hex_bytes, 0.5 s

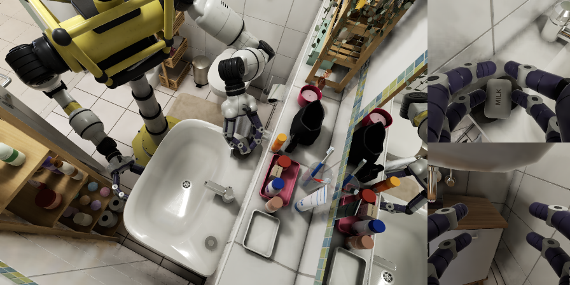R -395 1229 296, 64 7 -77, -73 -27 -63, 103, tips 29 -65 235, 29 64 234, -29 64 234, -29 -64 234. L 159 927 436, 23 72 -66, -94 0 -33, 12, tips 29 21 231, 29 -17 231, -29 -36 235, -29 36 235. Camera 1902, 1 90 43, 100 -1 0

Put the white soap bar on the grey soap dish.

8008008008008008007C28008008008008008008008008008008008007F07BA822800800800F17800800800800800800800800800800800800
